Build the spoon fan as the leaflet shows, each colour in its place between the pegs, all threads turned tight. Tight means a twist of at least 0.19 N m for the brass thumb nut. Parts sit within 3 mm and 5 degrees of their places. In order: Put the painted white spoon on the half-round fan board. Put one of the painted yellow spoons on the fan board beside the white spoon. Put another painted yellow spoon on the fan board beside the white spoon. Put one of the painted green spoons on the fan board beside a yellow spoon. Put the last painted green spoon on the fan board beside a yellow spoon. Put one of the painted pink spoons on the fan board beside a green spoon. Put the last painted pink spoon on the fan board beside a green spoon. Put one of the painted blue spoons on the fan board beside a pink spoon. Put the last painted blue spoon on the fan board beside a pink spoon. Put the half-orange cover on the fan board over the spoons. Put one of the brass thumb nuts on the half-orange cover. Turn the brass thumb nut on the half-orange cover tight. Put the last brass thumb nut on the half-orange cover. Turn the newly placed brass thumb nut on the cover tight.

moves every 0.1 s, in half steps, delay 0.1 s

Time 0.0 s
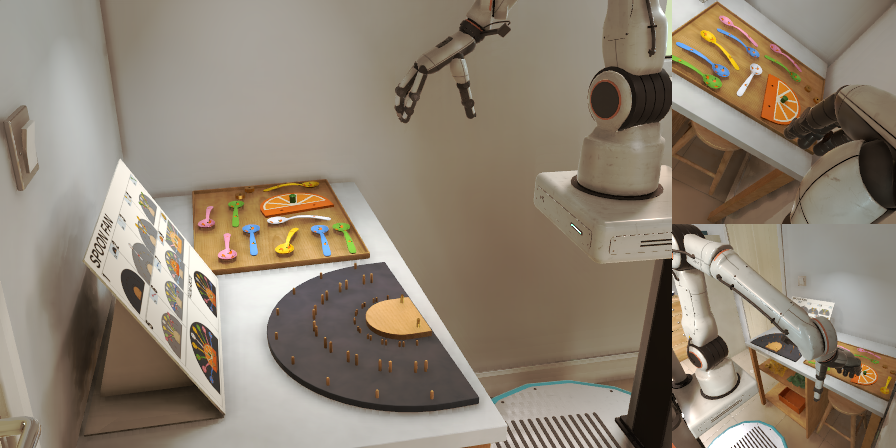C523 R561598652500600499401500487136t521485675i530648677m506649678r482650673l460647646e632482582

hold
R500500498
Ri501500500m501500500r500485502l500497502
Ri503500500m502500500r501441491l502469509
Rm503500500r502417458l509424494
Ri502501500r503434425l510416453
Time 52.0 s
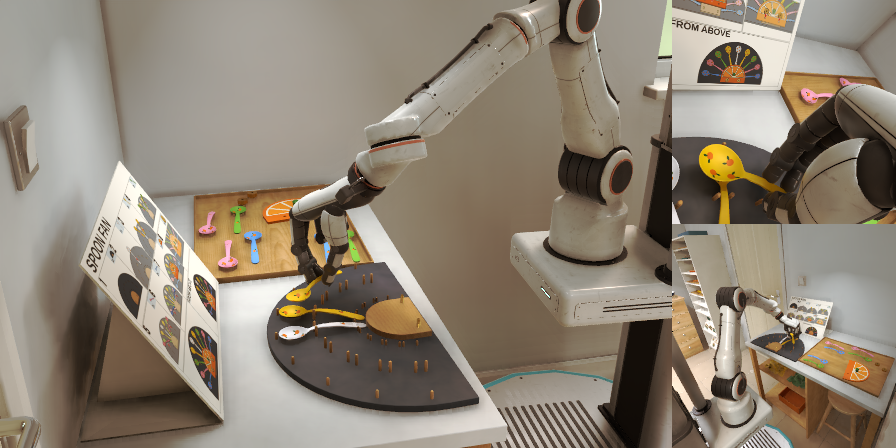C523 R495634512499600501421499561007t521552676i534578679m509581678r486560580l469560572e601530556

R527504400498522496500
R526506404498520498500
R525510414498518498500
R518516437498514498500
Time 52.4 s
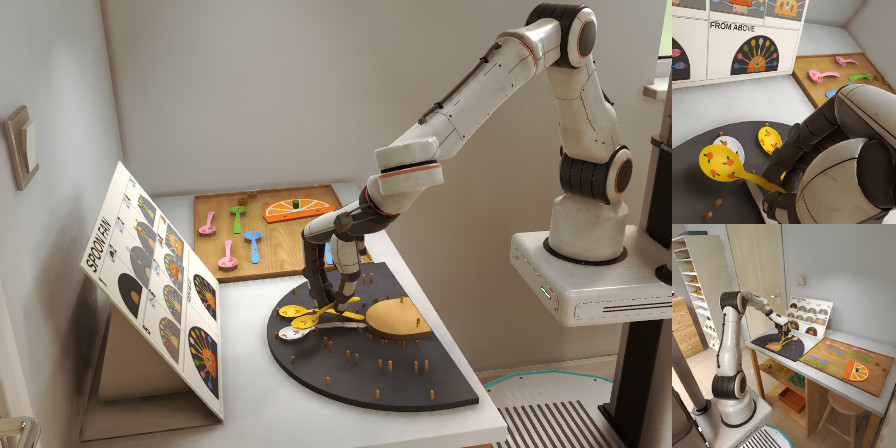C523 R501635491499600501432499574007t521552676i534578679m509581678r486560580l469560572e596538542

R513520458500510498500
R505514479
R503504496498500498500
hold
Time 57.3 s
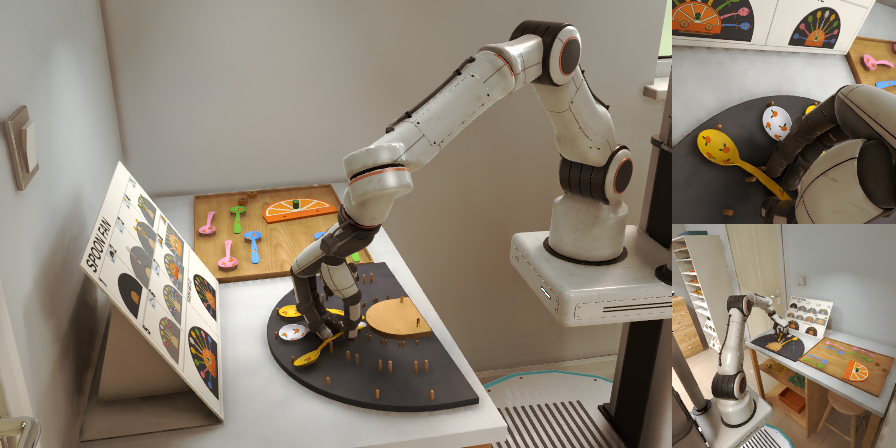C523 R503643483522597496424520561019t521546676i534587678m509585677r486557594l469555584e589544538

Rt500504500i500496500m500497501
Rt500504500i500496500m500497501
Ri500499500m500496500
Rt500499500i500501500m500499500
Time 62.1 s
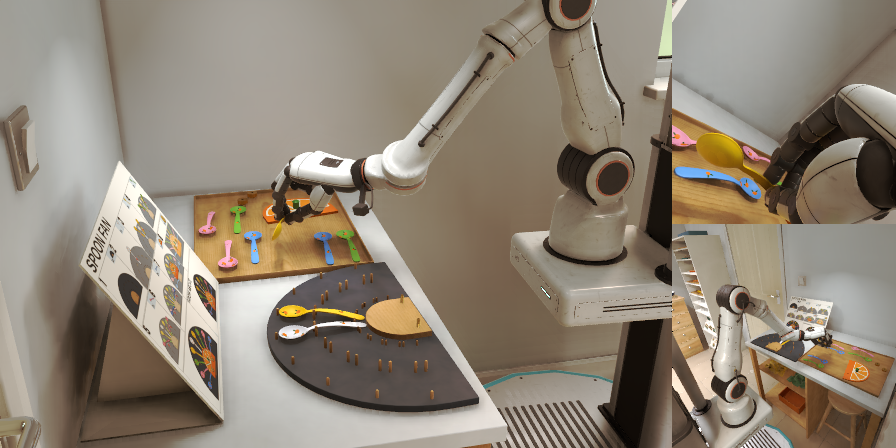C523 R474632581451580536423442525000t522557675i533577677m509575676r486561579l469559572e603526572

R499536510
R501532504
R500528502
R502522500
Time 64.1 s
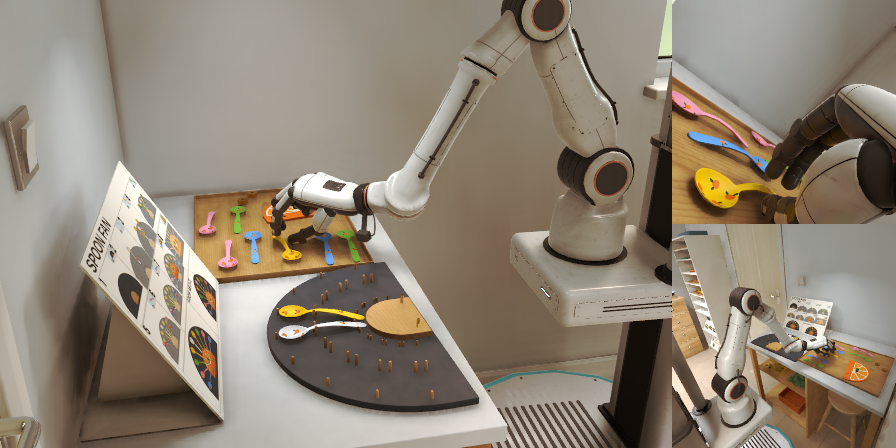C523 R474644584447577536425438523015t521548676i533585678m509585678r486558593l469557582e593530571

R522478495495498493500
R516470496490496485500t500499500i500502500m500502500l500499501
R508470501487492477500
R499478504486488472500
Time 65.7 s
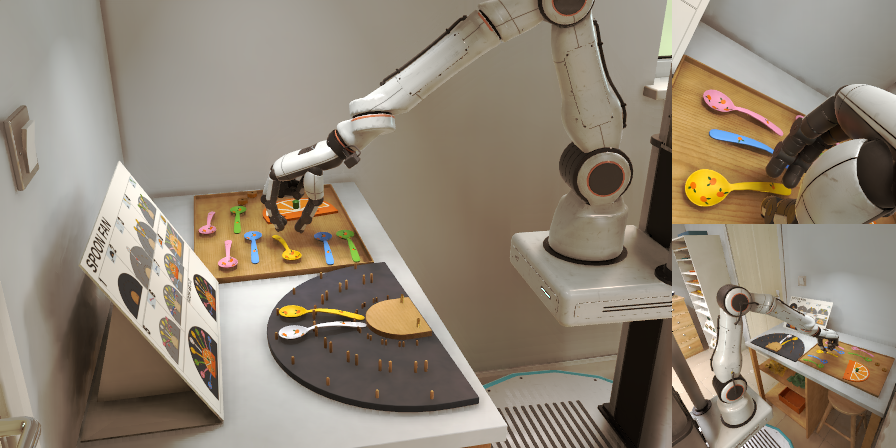C523 R476638582486599507402485516019t521547676i533587678m509587678r486557594l470555584e606525579

R492508501494494485500
R492508499492494485500
R494506499493496489500
hold
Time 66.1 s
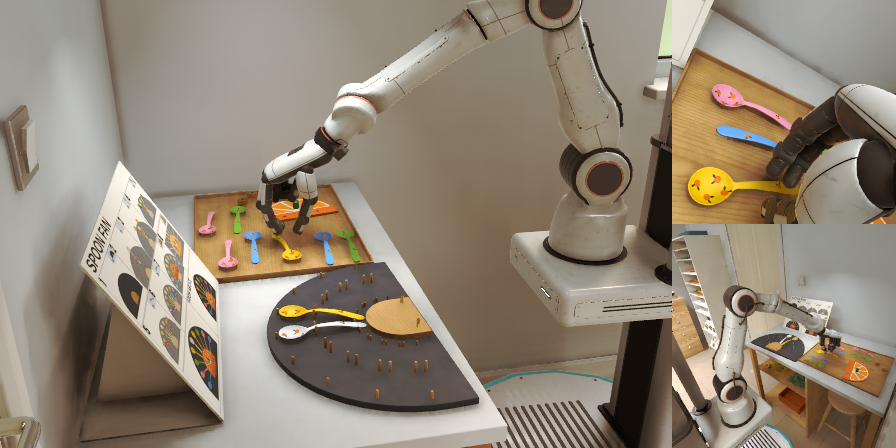C523 R474640581497600502401497512019t521547676i533587678m509587678r486557594l470555584e600527580

R502500500500498498500
hold
hold
hold
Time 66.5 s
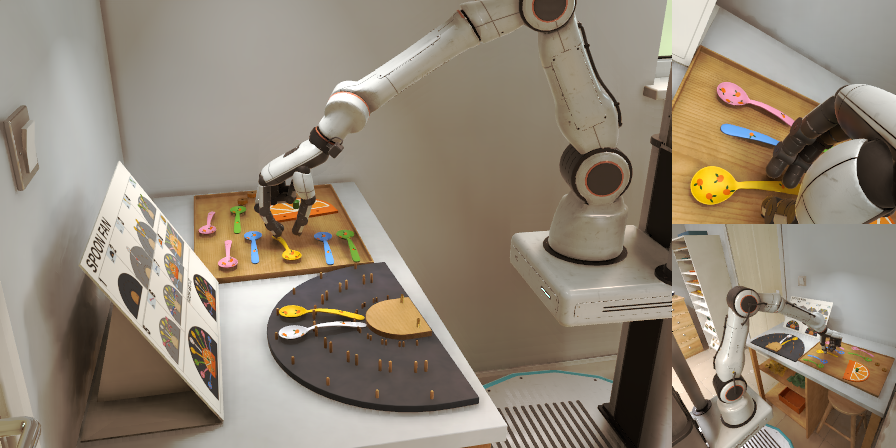C523 R474640581500600501401500511019t521547676i533587678m509587678r486557594l470555584e599527580

hold
R502498500500496500500
R500496500500490500500
R498496502500482500500
R496498502500476500500
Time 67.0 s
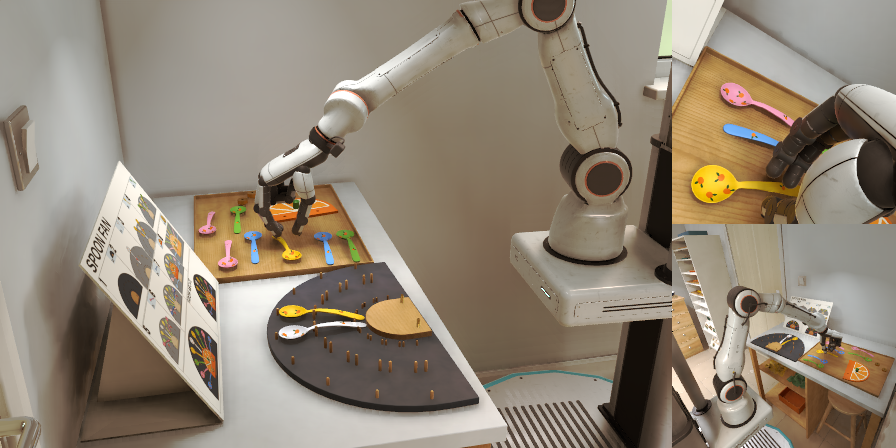C523 R474640581500600501400500503019t521547676i533587678m509587678r486557594l470555584e598528581

R496498502498472500500
R496498502498470500500
R494498503498468500500
R494500503498468500500
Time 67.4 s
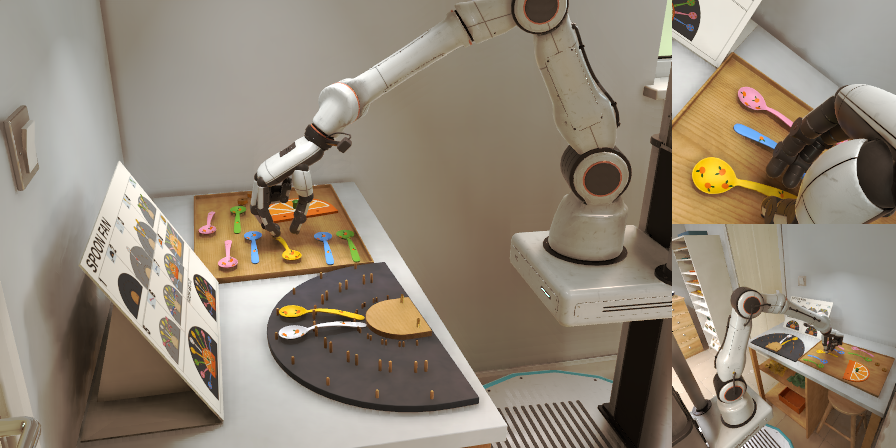C523 R472640581500600501402500480019t521547676i533587678m509587678r486557594l470555584e595529583

R494500503498470500500
R496502502498474500500
R498502500498480500500
R502506502498486500500
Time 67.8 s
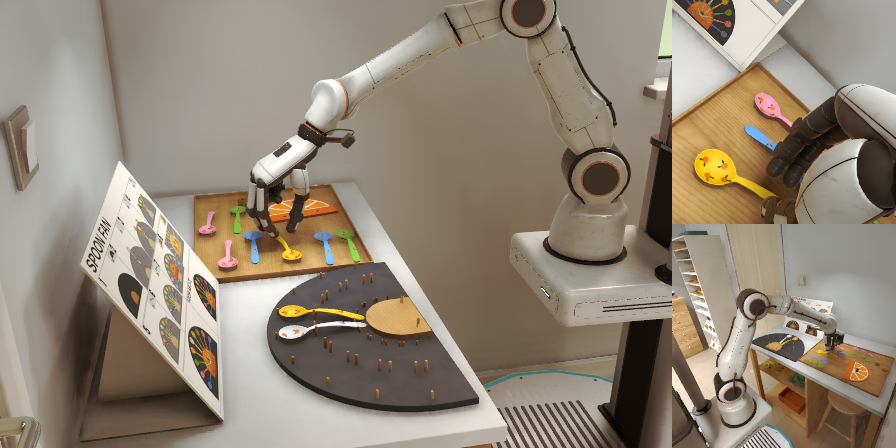C523 R471640581500600500407500462019t521547676i533587678m509587678r486557594l470555584e592531585

R502504502498492500500
hold
hold
hold
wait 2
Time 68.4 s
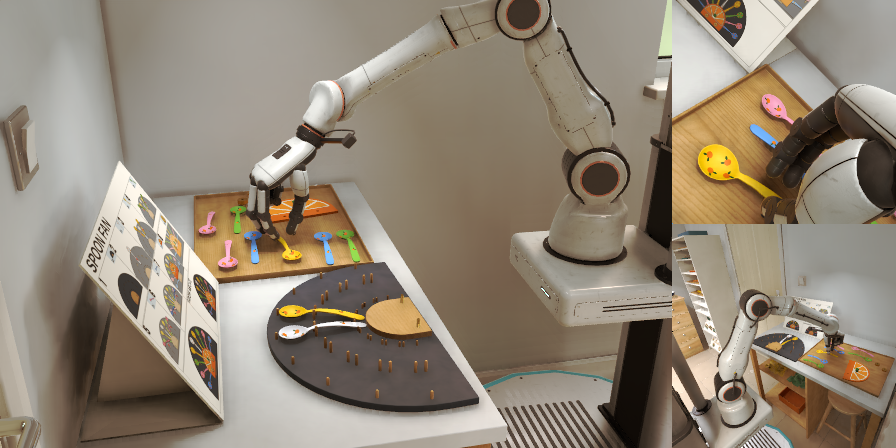C523 R471641581500600499409499458019t521547676i533587678m509587678r486557594l470555584e591532586

hold
R504500498
hold
R502498500
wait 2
R500502500
R496506501
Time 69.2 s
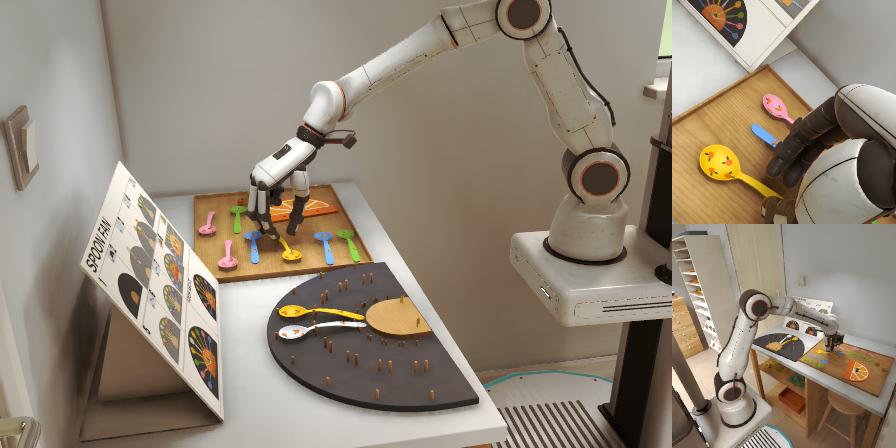C523 R471641581500600499409499458019t521547676i533587678m509587678r486557594l470555584e591532586

R498510500
R500510500
R502508502
R502508502
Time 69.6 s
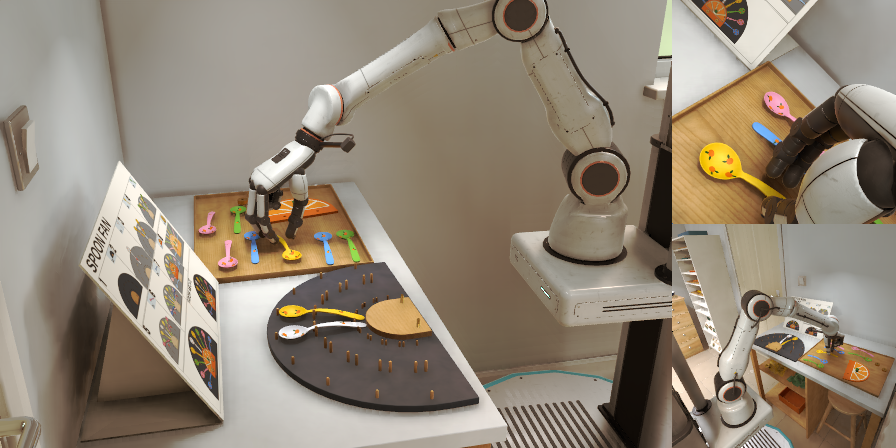C523 R470644581500600499409499458019t521547676i533587678m509587678r486557594l470555584e589532586

R502510500
R502510500
R502510500
R502508500
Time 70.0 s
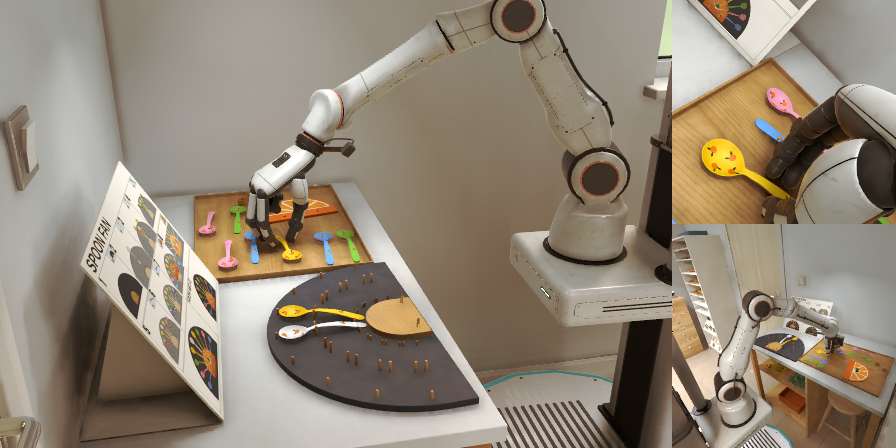C523 R470646581500600499409499458019t521547676i533587678m509587678r486557594l470555584e588533586

R502510500
R502498500
hold
hold
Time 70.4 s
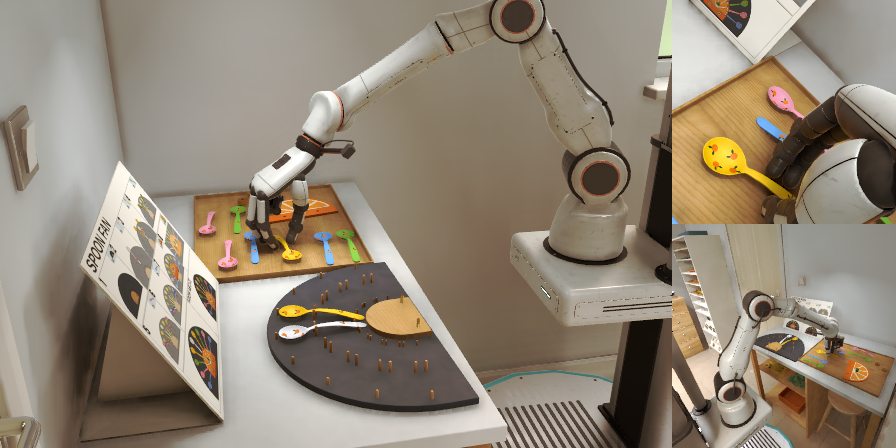C523 R470647581500600499409500458018t521547676i533587678m509587678r486557594l470555584e588533587

hold
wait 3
R502496502t500502500i500497500m500497500
Rt500504500i500495500m500495500
Ri500495500m500495500
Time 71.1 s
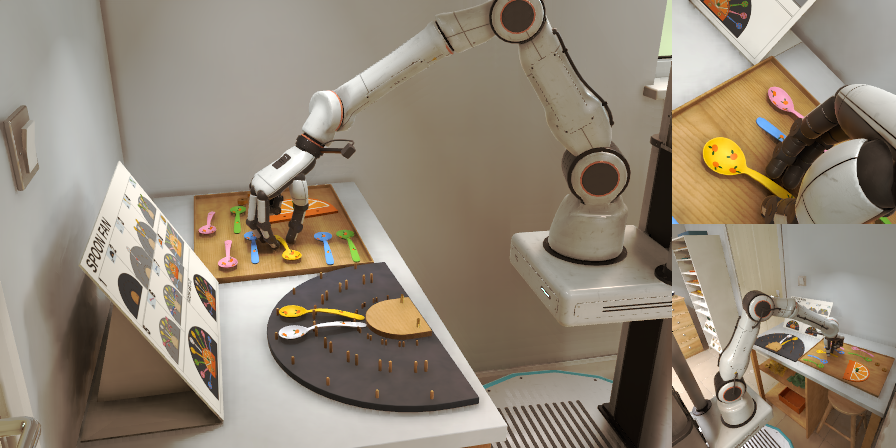C523 R470646581500600499409499458016t521548676i533585678m509585678r486557594l470555584e588533587

Rt500504500i500495500m500494500
Rt500504500i500495500m500494500
Rt500500499i500499500m500499500
Rt500504498i500498499m499499498r500500499l500500499
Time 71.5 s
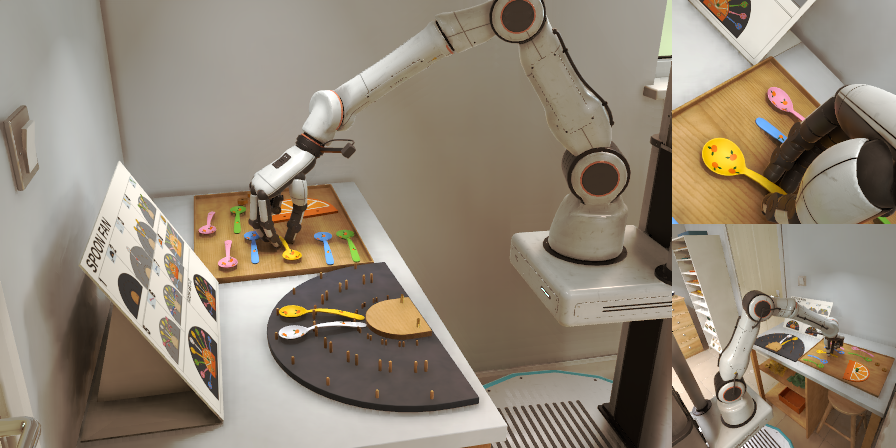C523 R470646581500600499409499458009t521550677i534580679m510580679r486557594l470555584e588533587

Rt501509497i499497498m499497497r500500496l500501497
Rt501511497i499496498m499496497l501501496
R502492500t501510498r500500496l501501496
R502484500t501509498m500496499r500500496l501501497
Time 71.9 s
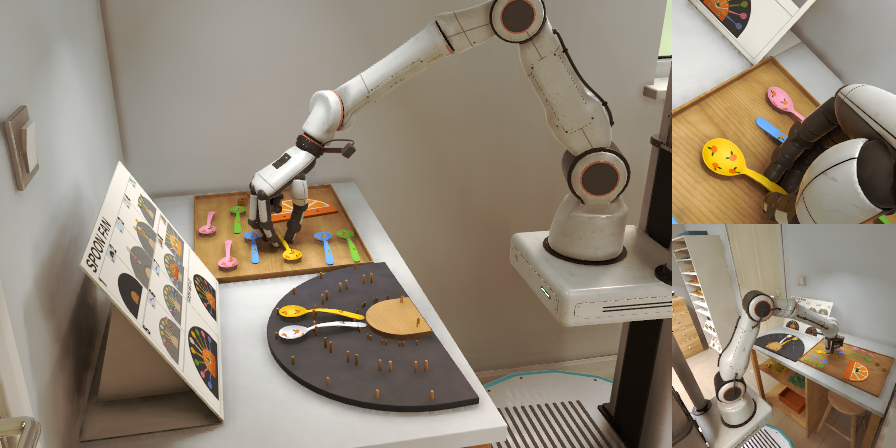C523 R471646581500600499409499458007t522551676i533580678m509580677r486557590l470556581e588533587

R500474500r500501496l501501497
R501466494500502500500r500501496l500501497
R510458468502512500500
R519454441502524500500m500495498r500501496l500501497
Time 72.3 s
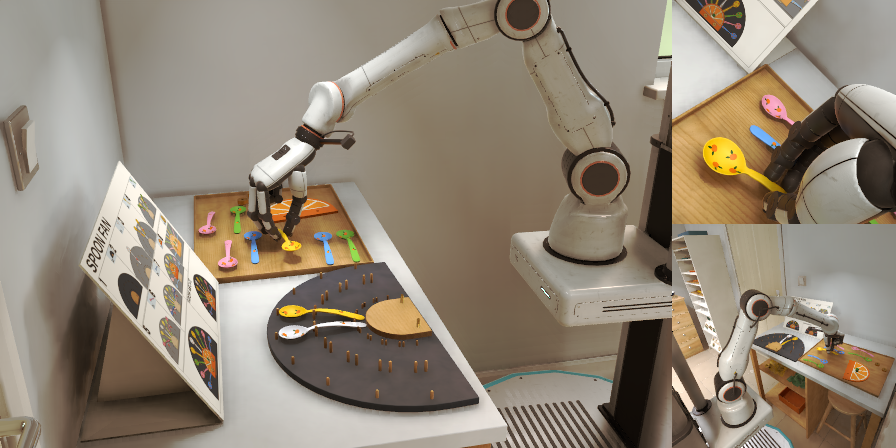C523 R471641580500600499409499459007t522552676i533580678m509580678r486558585l470558577e590532586

R513464426502528500500
R496480424500526500500r499501497l500501497
R482492426500526500500
R465496434500524500500r499502498
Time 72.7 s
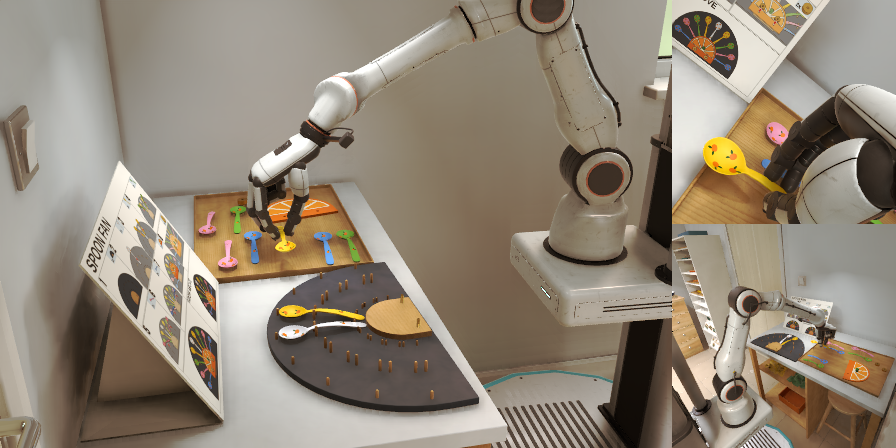C523 R472635565500600500402500479007t522552676i533580678m509580678r486559581l469559573e597528579

R447496436500526500500
R449498434500526500500
R466498422500528502500
R487496415500528502500
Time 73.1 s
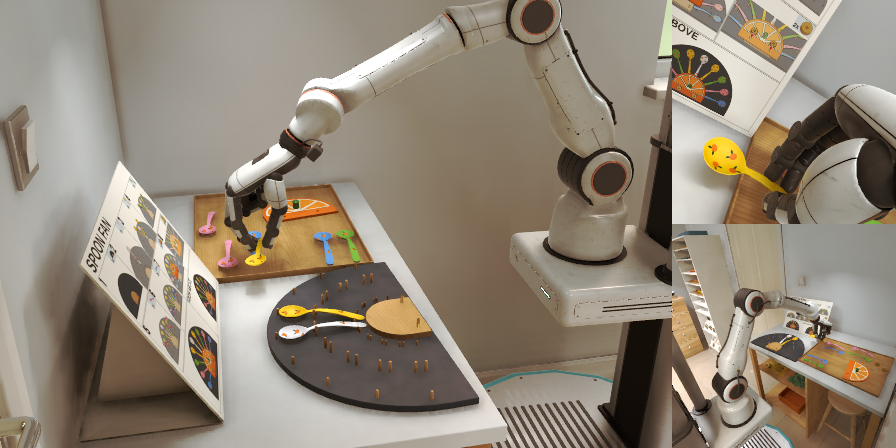C523 R462635550501600500400501498007t522552676i533580678m509580678r485560580l469559573e590532573

R514496405500532502500
R542498404500534502500
R560498406500534502500
R569498410500534500500
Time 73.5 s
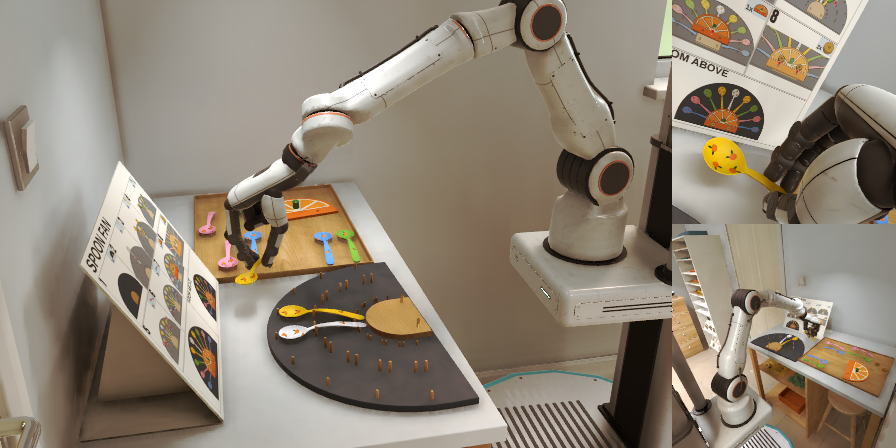C523 R467634530500600500403500523007t522552676i533580678m509580678r485560580l469559572e589533564

R576500416500534500500
R577500422502534498500
R581500421500534498500
R579502421499534496500
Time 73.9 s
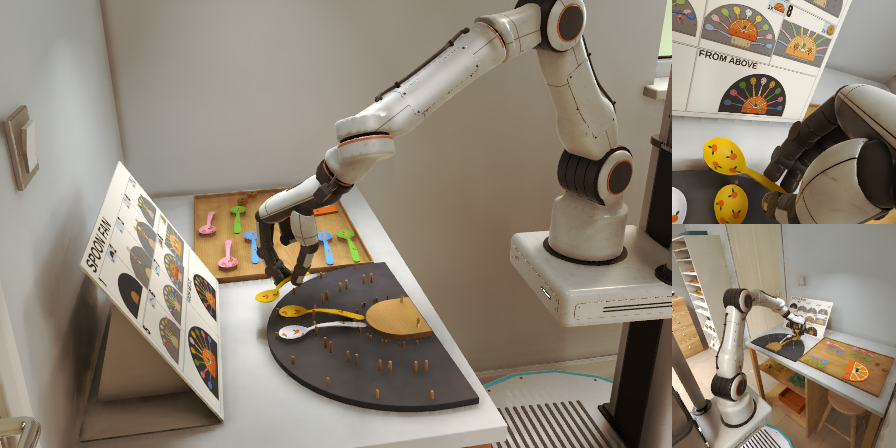C523 R482634512499600500412499548007t522552676i533580678m509580678r485560580l469559572e595533555

R578504419499534496500
R572506418499534496500
R564508417499532496500
R547514425499528496500
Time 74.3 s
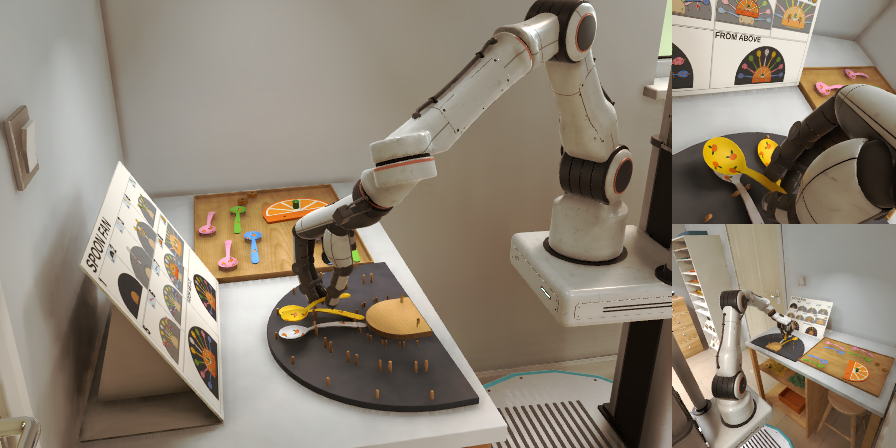C523 R498635494498600500427499569007t522552676i533580678m509580678r485560580l469559572e596536545

R531520444499522494500
R517522463499514494500
R508512485
hold
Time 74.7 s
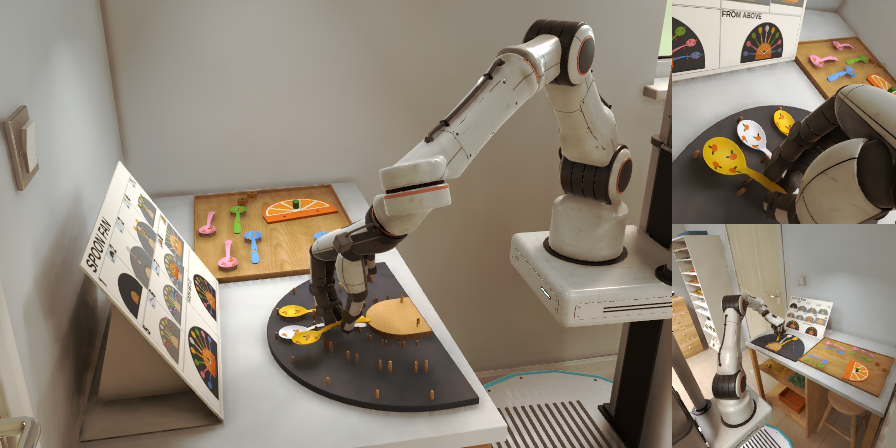C523 R504638483500600501438499578007t522552676i533580678m509580678r485560580l469559572e593543535

hold
hold
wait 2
R501498504
hold
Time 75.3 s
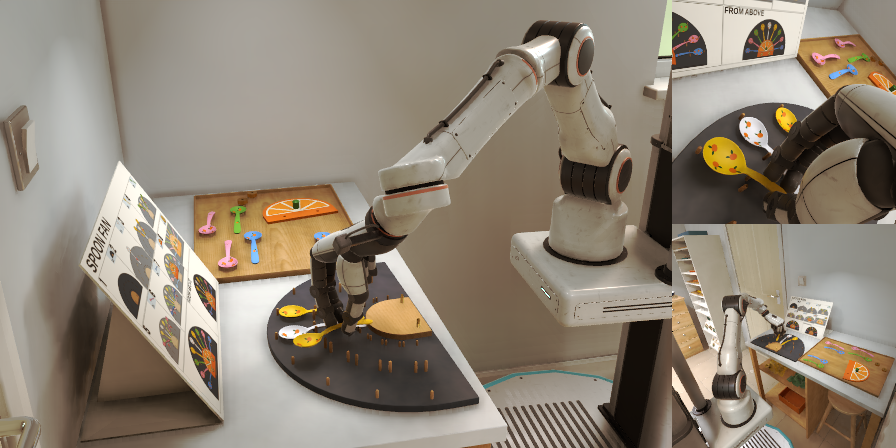C523 R504639483501600500438500578007t522552676i533580678m509580678r485560580l469559572e593544534

hold
hold
R502500502500502500500
R502504502500504500500t500508498r500501499
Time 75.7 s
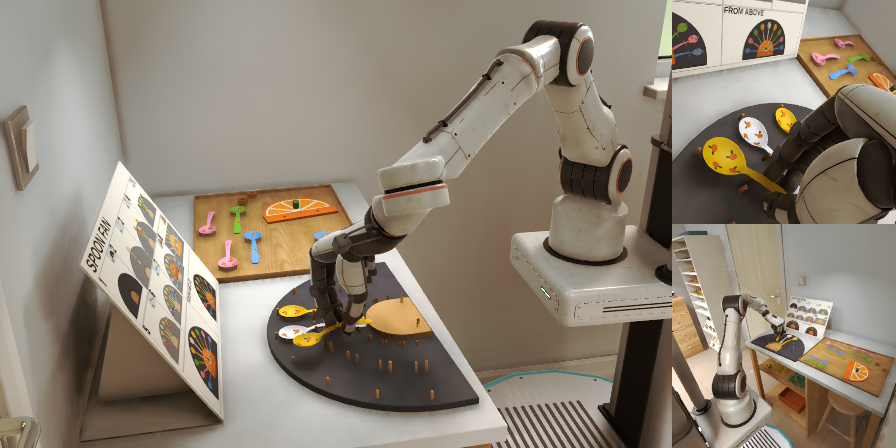C523 R504639483501600500438500578007t522552676i533580678m509580678r485560580l469559572e593544535

R502510502
R502514502
R502516504
R502514502
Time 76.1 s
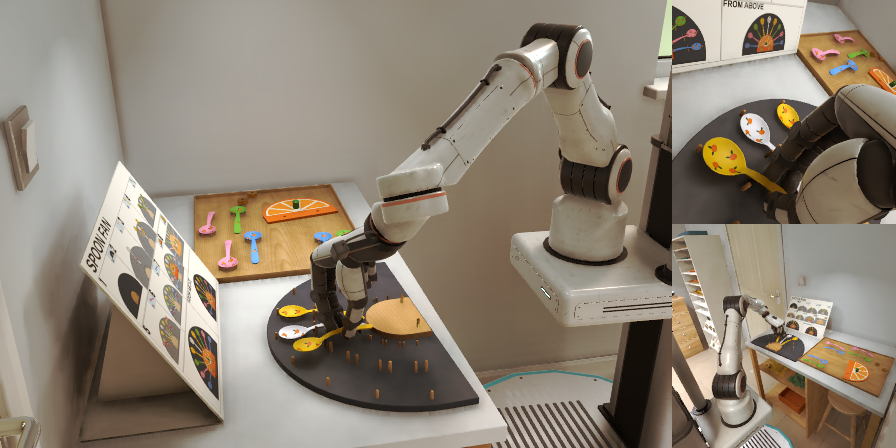C523 R504641483501600500439500579007t521551676i533580678m509580678r486561579l469559572e592544534

R502510502
R502508502
hold
hold
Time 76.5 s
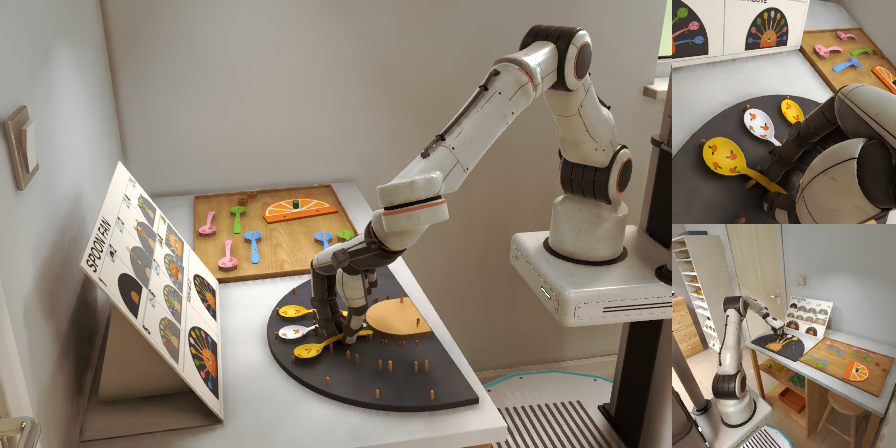C523 R504644483501600500439500579007t521551676i533580678m509580678r486561579l469559572e592545533

hold
Rt500504499i500498500m500497499
Rt501500500i500500501m500499500
Rt500499500i500501500m500501500
